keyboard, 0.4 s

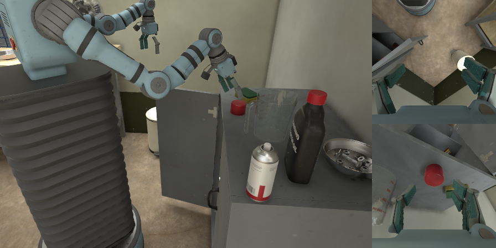R 184 373 884, 45 88 16, -33 -1 94, 82. L -189 341 1349, 0 100 0, -63 0 78, 120. Camera 1368, 0 51 86, 100 0 0

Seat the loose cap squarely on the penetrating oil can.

R> d1 f2 w3 l1
